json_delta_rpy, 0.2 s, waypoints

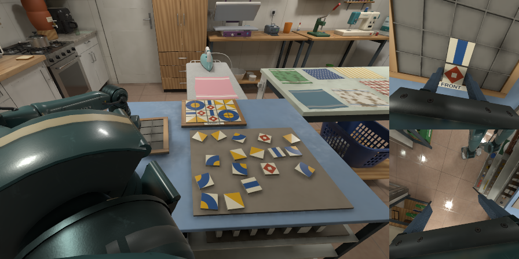R 300 -375 1241, 0 0 -100, 0 100 0, 110. L 162 627 938, -1 0 -100, 89 -46 -1, 54. Base. Head 55 38. Camera 79 71 1406, 45 65 -61, 82 -57 0

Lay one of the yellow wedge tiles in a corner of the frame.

{"left": {"position": {"x": 1.1, "y": -1.9, "z": 9.0}, "rotation": {"roll": -0.1, "pitch": 0.0, "yaw": 0.0}, "grip": 0.54}, "base": {"forward": 0.0, "left": 0.1, "turn_left": 0.0}, "head": {"pan": -0.1, "tilt": 0.0}}
